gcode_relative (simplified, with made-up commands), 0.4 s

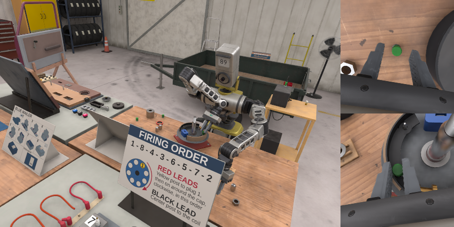R 299 -12 115, 63 -18 -76, -28 -96 0, 17. L 667 225 68, 25 -7 -97, -28 -96 0, 41. Base. Camera 1434 421 865, -75 -46 -47, -55 84 6

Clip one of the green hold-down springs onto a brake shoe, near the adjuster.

T1 G91 G1 X0.1 Y0.0 Z3.8 A0.0 B0.0 C0.0 S1.3
